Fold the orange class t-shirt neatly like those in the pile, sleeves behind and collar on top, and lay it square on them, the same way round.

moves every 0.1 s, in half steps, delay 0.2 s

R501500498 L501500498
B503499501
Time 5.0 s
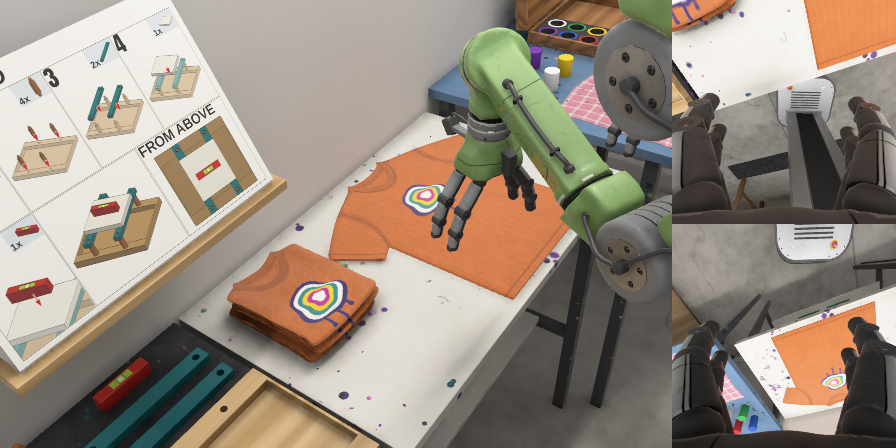C539 R618671508500600500416500446126t518426647i518574647m482574647r482426647e660636450 L542673460500600500584500554126t518574647i518426647m482426647r482574647e576635396

B512497503
B525493506
B537490509
B547487512
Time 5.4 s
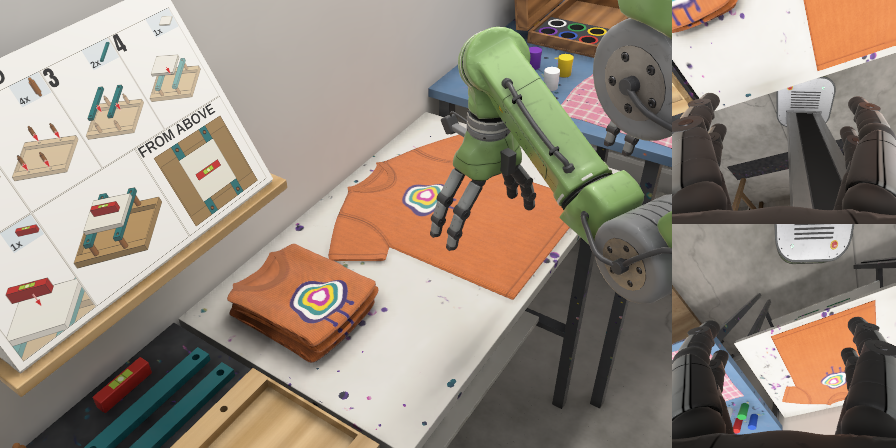C539 R617670509500600500416500446126t518426647i518574647m482574647r482426647e660636452 L542673461500600500584500554126t518574647i518426647m482426647r482574647e576635398

B553486513
B557484514
B556485514
B553486513
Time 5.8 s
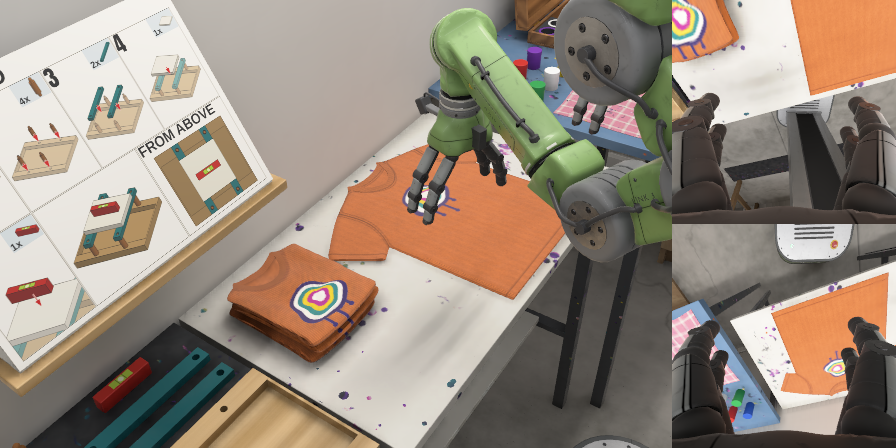C539 R608671527500600500418500443126t518426647i518574647m482574647r482426647e652636471 L534673477500600500582500557126t518574647i518426647m482426647r482574647e571635414

B545488511
B537490509
B525493507
B513496503
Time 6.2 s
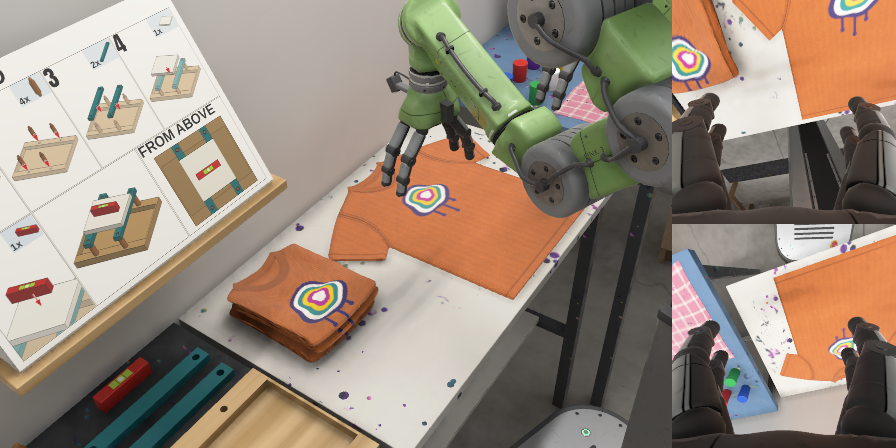C539 R596671551500600500420500440126t518426647i518574647m482574647r482426647e644636493 L524673497500600499580500560126t518574647i518426647m482426647r482574647e564635433

hold
hold
hold
hold
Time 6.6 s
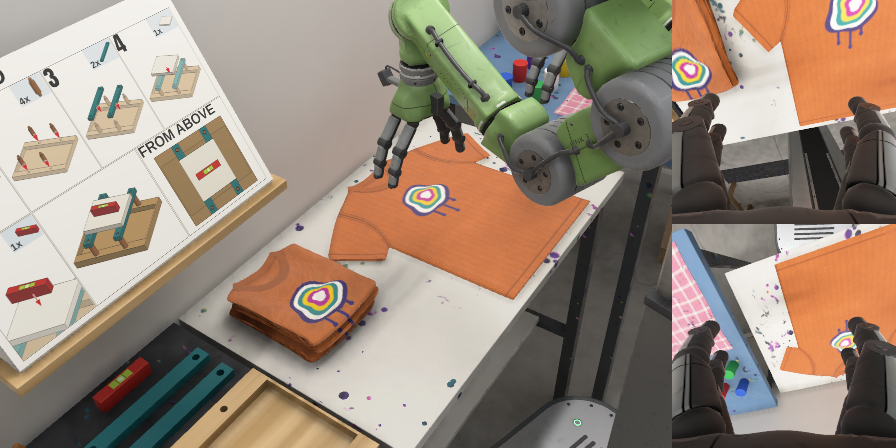C539 R594671555500600500421500439126t518426647i518574647m482574647r482426647e641636500 L522673501500600500579500561126t518574647i518426647m482426647r482574647e562635439

hold
hold
hold
hold
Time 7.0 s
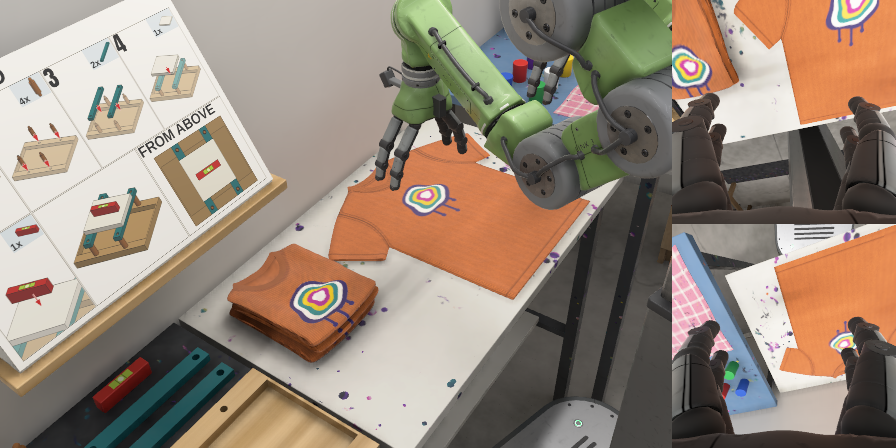C539 R594671554500600500420500439126t518426647i518574647m482574647r482426647e641636500 L522673500500600500579500561126t518574647i518426647m482426647r482574647e562635439

hold
hold
R501504499 L501504499
R500518500e500518500 L500518500e500518500
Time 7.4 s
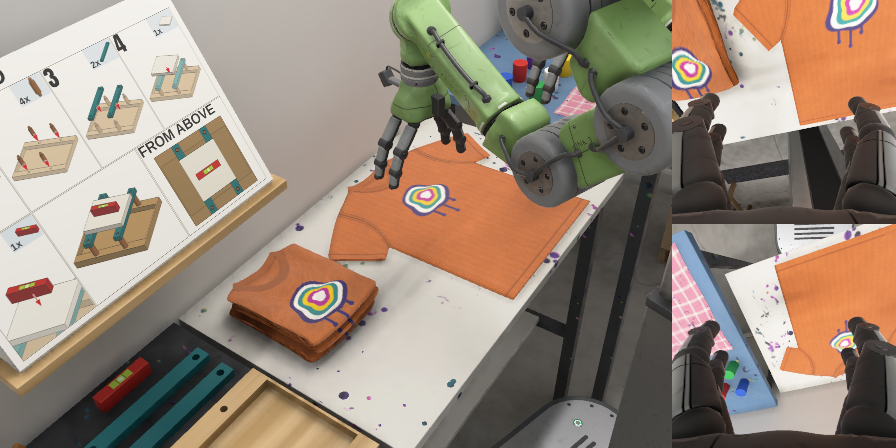C539 R594671555500600500420500439126t518426647i518574647m482574647r482426647e641636500 L522673501500600500579500561126t518574647i518426647m482426647r482574647e562635440

R500534500e500534500 L500534500e500534500
R500548500e500548500 L500548500e501548499
R500552500e500552500 L501552499e500550500
R501552499e500552500 L501552499e500550500
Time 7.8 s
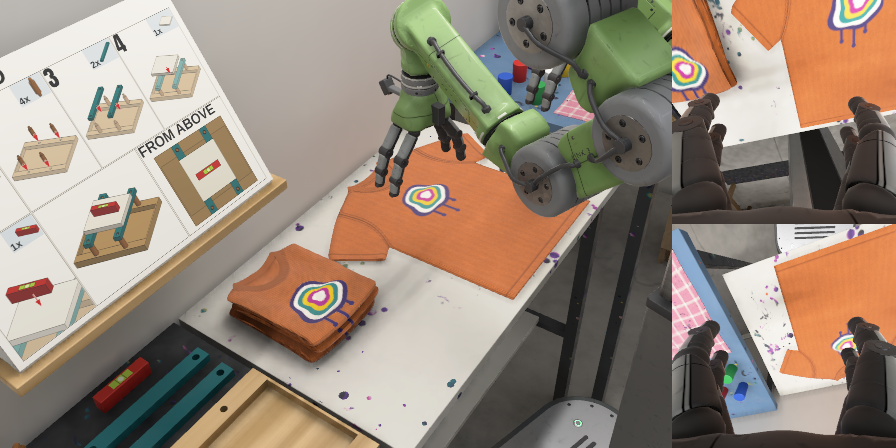C539 R594676554500600500420500439126t518426647i518574647m482574647r482426647e641639500 L522678501500600500579500561126t518574647i518426647m482426647r482574647e562639440

R501548499e500548500 L501548499e500548500
R501544499e500546500 L501544499e500546500
R501544499e500544500 L501544499e500546500
R501544499e500544500 L501544499e500544500
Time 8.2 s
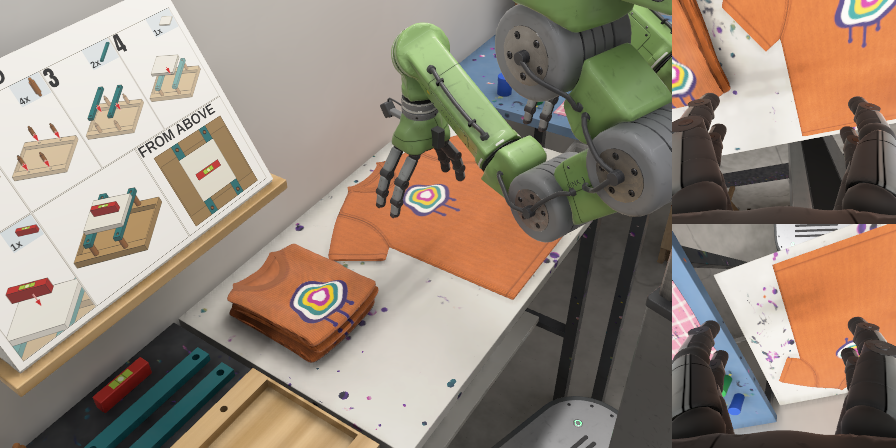C539 R594686555500600500420500439126t518426647i518574647m482574647r482426647e641650500 L522689501500600500579500561126t518574647i518426647m482426647r482574647e562649439

R501538499e500540500 L500538500e500540500
R500526500e500530503 L500526500e500532503
hold
hold
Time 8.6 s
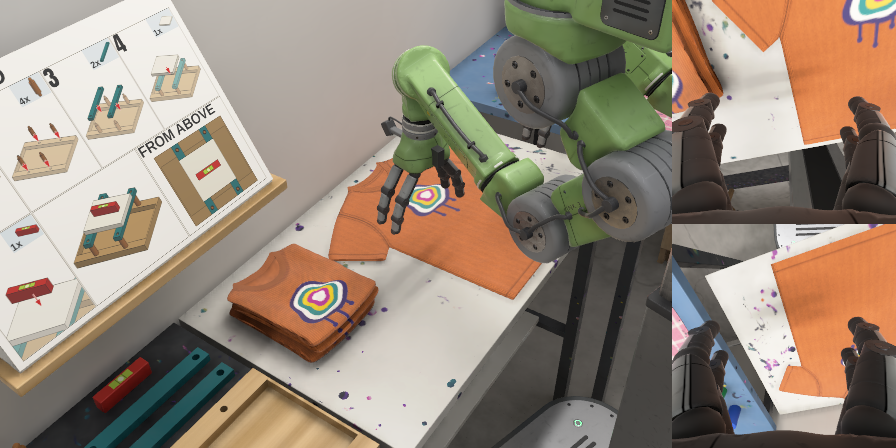C539 R594695555500600500421500439126t518426647i518574647m482574647r482426647e641659500 L522698501500600500579500561126t518574647i518426647m482426647r482574647e562658439

hold
hold
R501500499 L501500499
Rt500503500i500497500m500497500r500503500 L500500500500496500500t500497500i500504500m500504500r500496500
R498504496500498500500t500509500i500491500m500491500r500509500 L496502510500484500500t500491500i500509500m500509500r500491500
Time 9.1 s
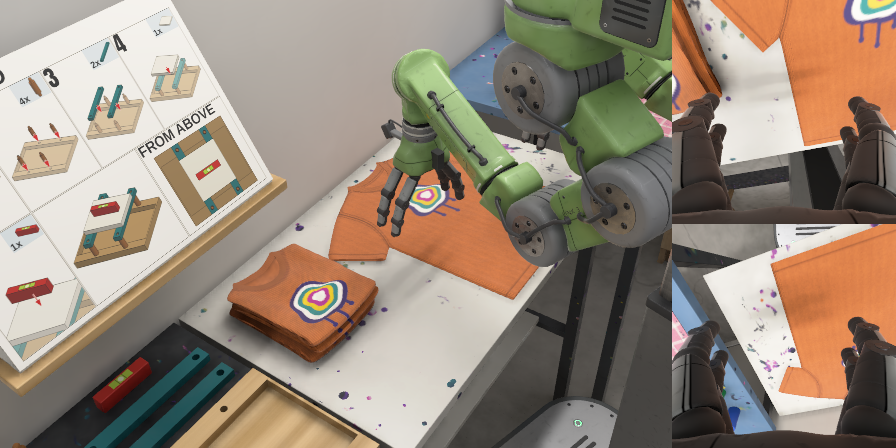C539 R594696555500600500421500439126t518426647i518574647m482574647r482426647e640661500 L522698501500600500579500561126t518574647i518426647m482426647r482574647e562660440

R498506493t500512500i500488500m500488500r500512500 L494502519500470500500t500488500i500512500m500512500r500488500
R498508493500498500500t500510500i500489500m500489500r500511500 L491502524500462500500t500490500i500511500m500511500r500489500
R498508493500498500500t500507500i500489500m500489500r500511500 L491502524500460500500t500493500i500511500m500511500r500489500
R497508494500496500500t500505500i500489500m500489500r500511500 L491502524501462501500t500494500i500511500m500511500r500489500
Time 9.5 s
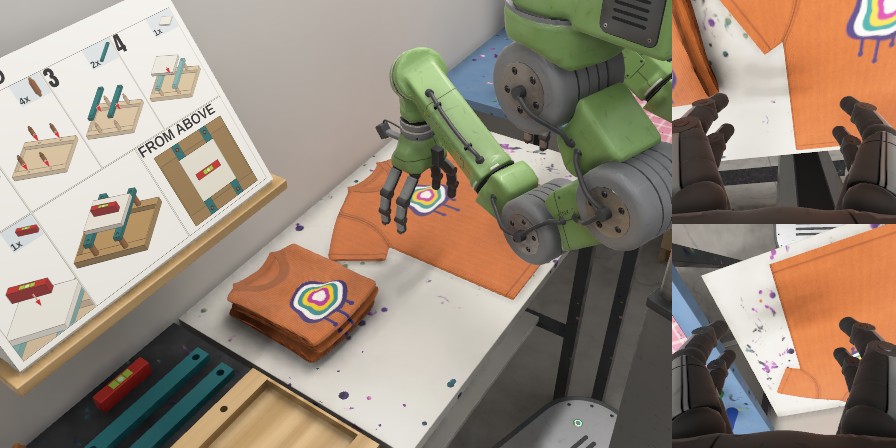C539 R593696554500600500421500439110t518437647i518563647m482563647r482437647e641661500 L521698503500600500570500572110t518563647i518437647m482437647r482563647e560661442

R498508493500496500500t500505500i500489500m500489500r500511500 L493502523501462501500t500495500i500511500m500511500r500489500
R498508493500496500500t500506500i500489500m500489500r500511500 L491502522500462500500t500494500i500511500m500511500r500489500
R498508493t500507500i500489500m500489500r500511500 L491502522500462500500t500493500i500511500m500511500r500489500
R498508493500498500500t500508500i500489500m500489500r500511500 L491502524500462500500t500492500i500511500m500511500r500489500e488502519
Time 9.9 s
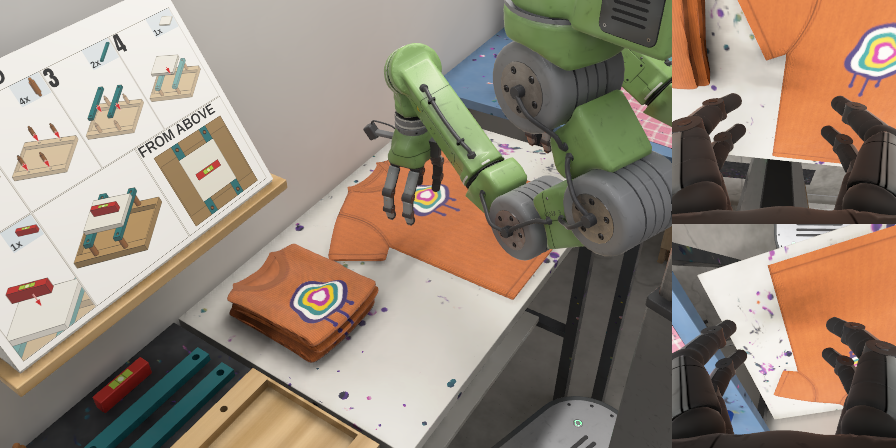C539 R593698553500600500423500437089t518444647i518550647m482550647r482450647e641663500 L519699508500600500547500588089t518555647i518450647m482450647r482550647e557663446

R498508493500496500500t500509500i500489500m500489500r500511500 L491502524501462501500t500491500i500512500m500512500r500488500e488496519
R498508493t500509500i500495500m500495500r500505500 L491502524501462501500t500491500i500505500m500505500r500495500e489496517
R500508492500498500500t500509500i500495500m500495500r500505500 L493502523501462501500t500491500i500505500m500505500r500495500e488498519
R498506493500498500500t500509500 L493502523500462500500t500491500e490498520
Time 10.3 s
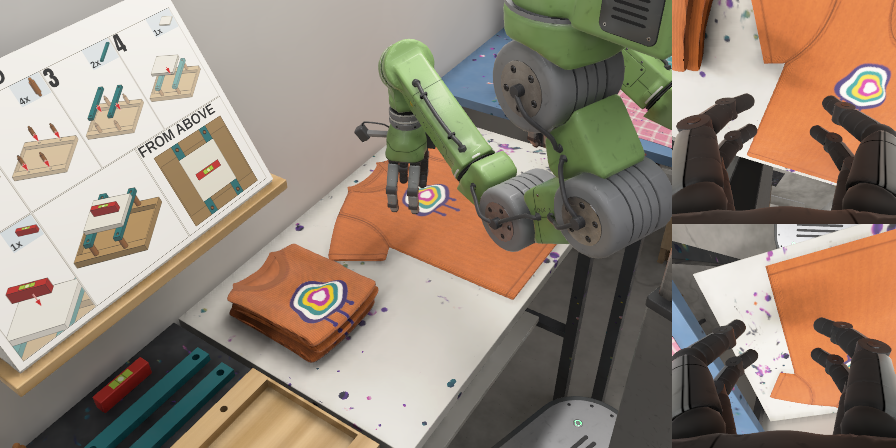C539 R592700552500600500424500435066t518455647i518537647m482537647r482463647e642664499 L517700513500600500522500598066t518545647i518463647m482463647r482537647e554663451

R498506493500496500500t500502499i500494499m500494499r500506499 L493502523500460500500t500498499i500507499m500507499r500493499e490496520
R498508493t500510498i500482496m500482496r500518496 L491502522501460501500t500490498i500518496m500518496r500481496e490498520
R498508493500496500500t500501500i500498500m500498500r500502500 L491502522501462501500t500499500i500501500m500501500r500499500e490500520
R498508493t500510499i500492498m500492498r500508498e500502500 L493502523500462500500t500490499i500507499m500507499r500493499e490500520
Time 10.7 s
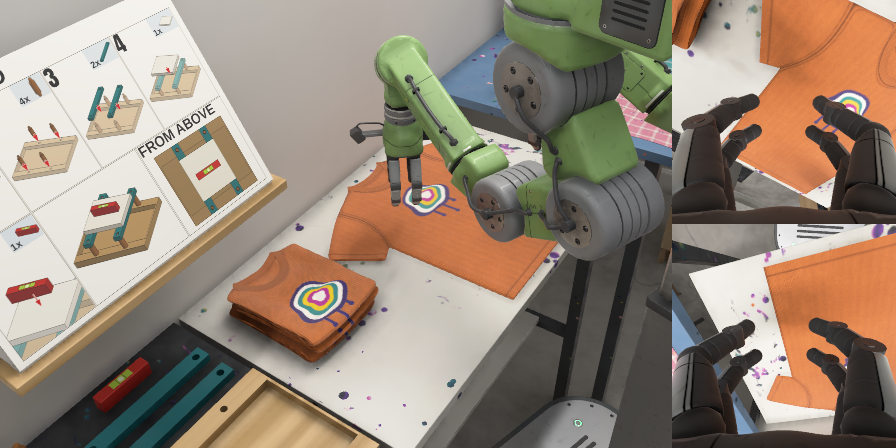C539 R592702550500600500425500433053t518463647i518532647m482532647r482468647e642665499 L515701518500600499494501600052t518537646i518469646m482469646r482531646e552663455

R498506493t500500501i500509502m500509502r500491502 L491500524500462500500t500501501i500491502m500491502r500510502e490496520
R500506492501498501500i500507501m500507501r500493501e501500499 L491500524501462501500r500507501e491496519
R500508492500496503500e504500496 L493502523503462500500e489498517
R500508492500496500500 L491502522501462501500t500501500e491496519
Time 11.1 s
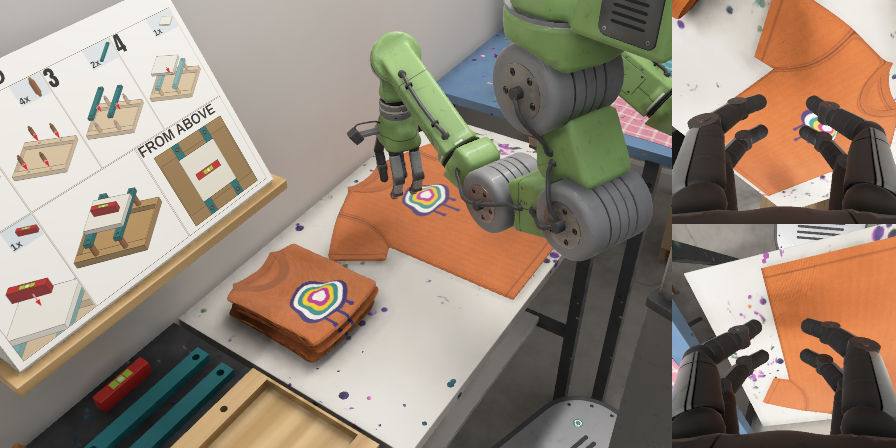C539 R591703549501600500426500432042t518470646i518528646m482528646r482472646e643666499 L513701524500600499467501594043t518531646i518472646m482472646r482528646e550662460

R498508493500496500500t500499500 L491502522500462500500e490496520
R498506493 L493502523500462500500
R500508492500498500500 L494502524501460501500e490500520
R501508490500496500500 L500504533501460501500
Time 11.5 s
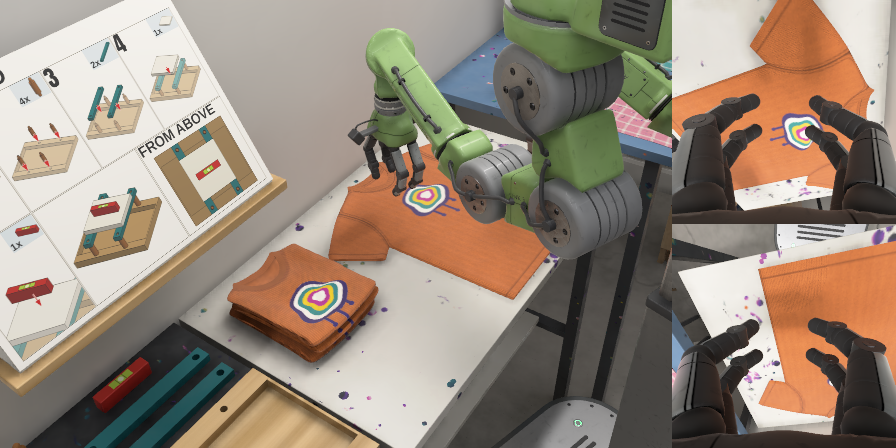C539 R591705548500600500428500430049t518467647i518533647m482533647r482467647e644667498 L511702529500600499443501582049t518533647i518467647m482467647r482533647e548661464

R501510487 L509508541501462501500
R504510484 L513510545500462500500
R505510486500498500500 L513508545501462499500
R505510486500496500500 L511508545503462500500
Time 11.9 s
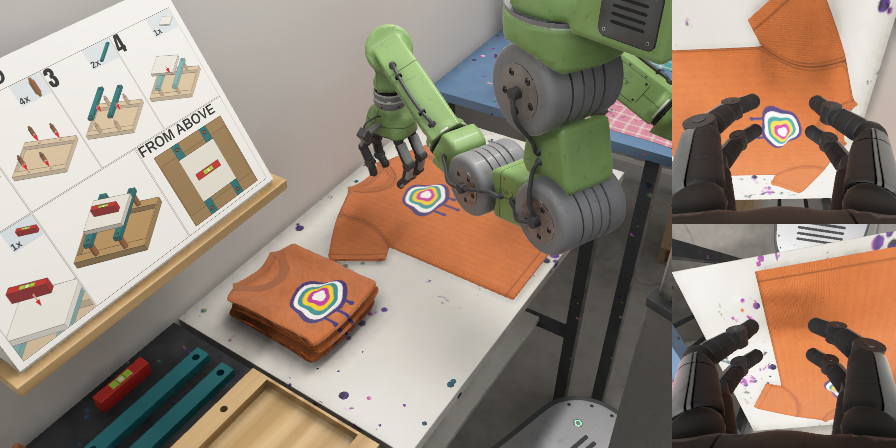C539 R590707546500600500430500429049t518467647i518533647m482533647r482467647e645668497 L512703536500600499422500563049t518533647i518467647m482467647r482533647e545662470

R504510487 L511508545501462501500
R502510486500496500500 L511510545501460501500
R502510486 L512510543500460500500
R504510484500498500500 L512510543501462499500
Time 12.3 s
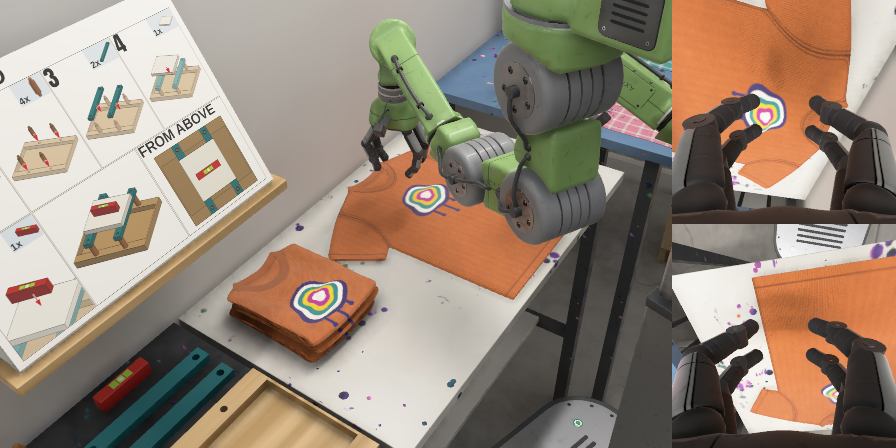C539 R591709543500600500431500427049t518467647i518533647m482533647r482467647e647670496 L514705546500600499408500539049t518533647i518467647m482467647r482533647e544664477

R505510486500498500500e506502497 L511508545503462500500e496498534
R504510487500496500500 L511508545501462501500
R502510486 L513508545501460501500
R504510484500498500500 L512510543501460501500
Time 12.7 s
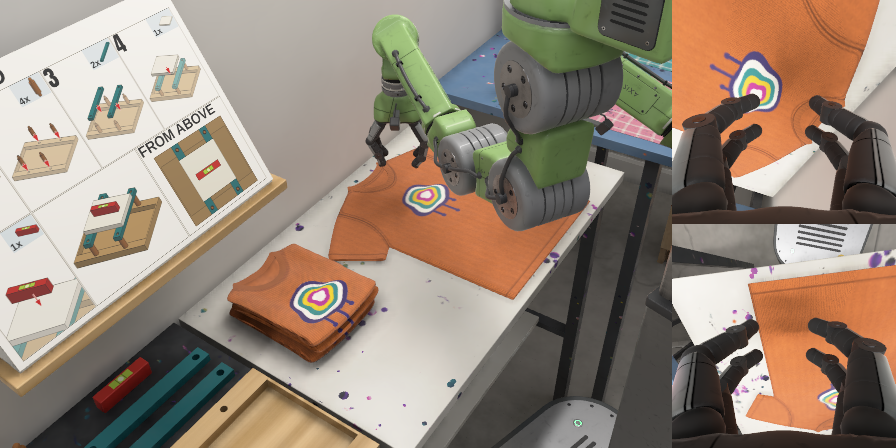C539 R592711541500600500433500426049t518467647i518533647m482533647r482467647e649671495 L516708556500600499401500512049t518533647i518467647m482467647r482533647e543665485

R504510484499496501500 L512510543503462500500
R504510484 L511510545501462499500
R504510487500498500500 L511508545501462499500
R504510487500498500500 L511508545501462501500
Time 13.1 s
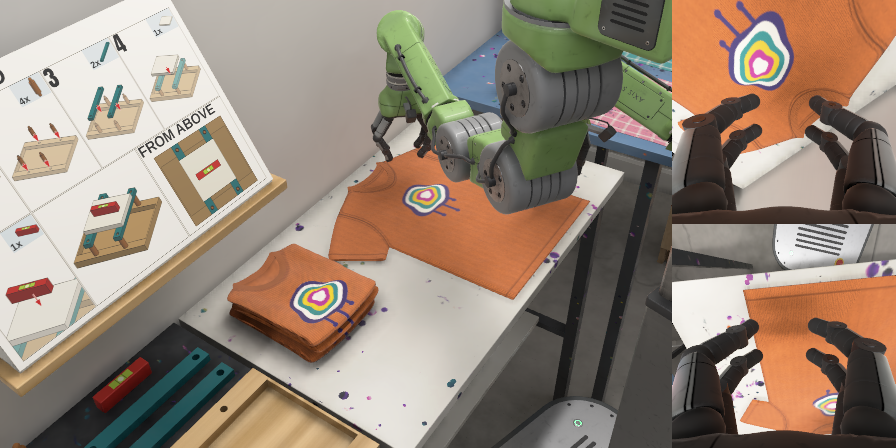C539 R592714538500600500435500424049t518467647i518533647m482533647r482467647e651672494 L518710565500600499401500484049t518533647i518467647m482467647r482533647e542664493

R502510486500496500500 L512508543501460501500
R504510484 L512508543501460501500
R502510486500496500500 L510510542503462500500
R502516486 L507522534503464500500
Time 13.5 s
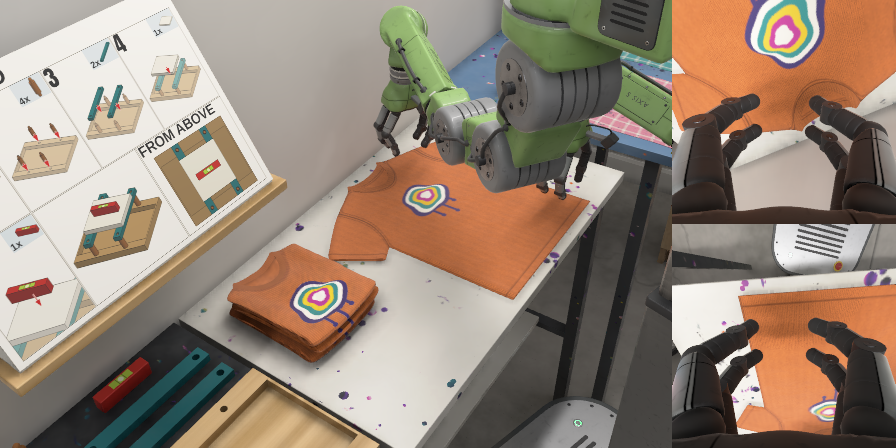C539 R593716536500600500436500423049t518467647i518533647m482533647r482467647e654673493 L520712575500600499410499457049t518533647i518467647m482467647r482533647e542662501

R499522489500498500500 L503532524503466500500
R501526490500496500500 L502536518501468499500
R501524490 L499536518500468500500
R502524489500496500500 L501534520501468501500
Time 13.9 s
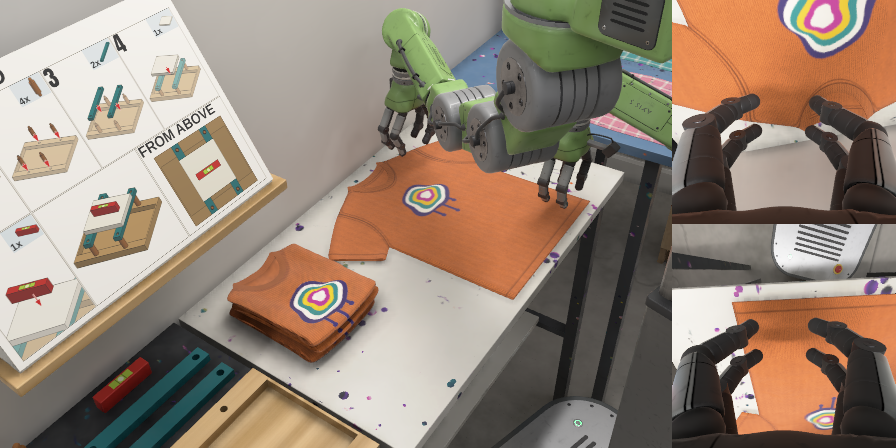C539 R593720533500600500437500422049t518467647i518533647m482533647r482467647e656675492 L522718582500600499423500436049t518533647i518467647m482467647r482533647e542659507

R501522490 L501532517501470501500
R501514493 L502518510503482500500
L501506501
hold
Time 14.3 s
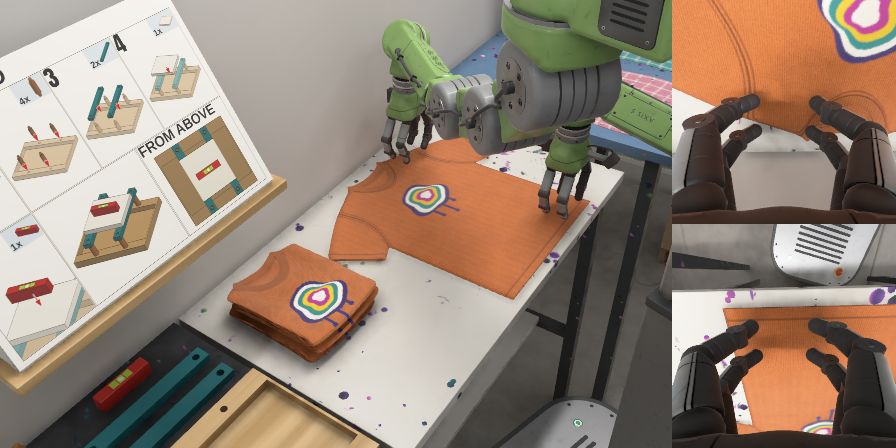C539 R593725532500600500439500420049t518467647i518533647m482533647r482467647e657676492 L522725586500600499439499421049t518533647i518467647m482467647r482533647e541656511

hold
L500498497500500500500
L500498497
R499504499 L500504497
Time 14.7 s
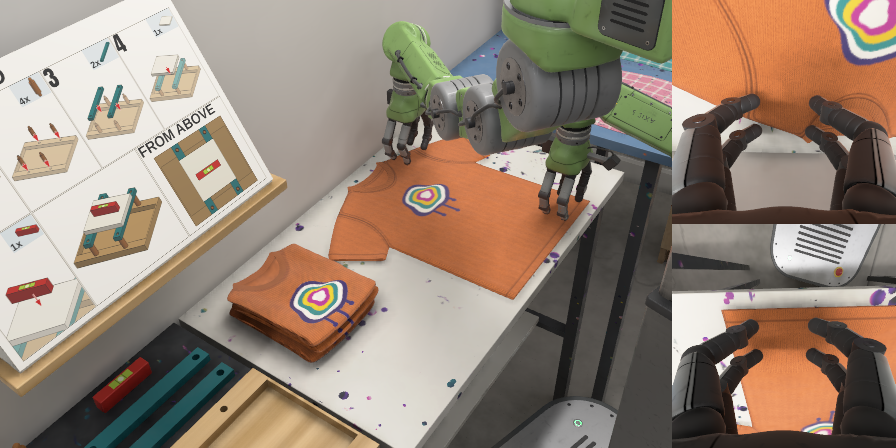C539 R593725532500600500439500421049t518467647i518533647m482533647r482467647e658677492 L522725586500600500439500421049t518533647i518467647m482467647r482533647e541657511

R499514499 L500512497
R500520497 L500520497
R500522497 L499520499
R500516497e500518500 L500516497e497494503
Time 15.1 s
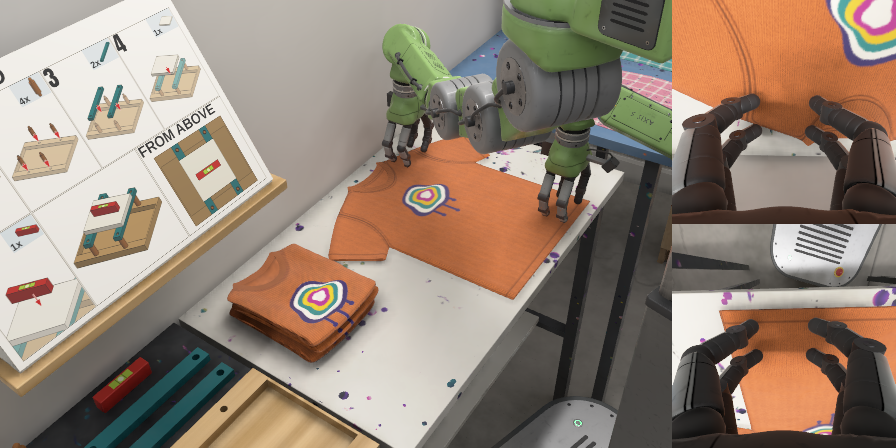C539 R593727532500600500439500420049t518467647i518533647m482533647r482467647e658677492 L522727586500600500439500420049t518533647i518467647m482467647r482533647e541656512

R500508497 Le500492500
hold
hold
hold
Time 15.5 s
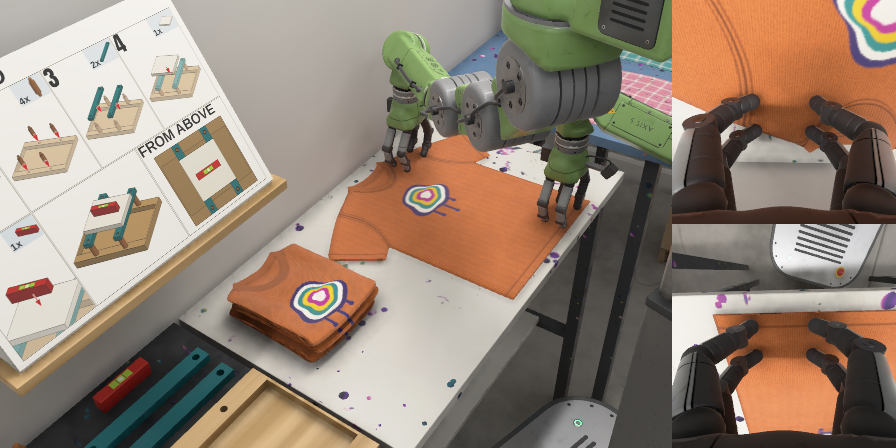C539 R593730532500600500439500421049t518467647i518533647m482533647r482467647e658680492 L522730586500600500439500420049t518533647i518467647m482467647r482533647e541655512

hold
hold
R500498497 L500496497
hold
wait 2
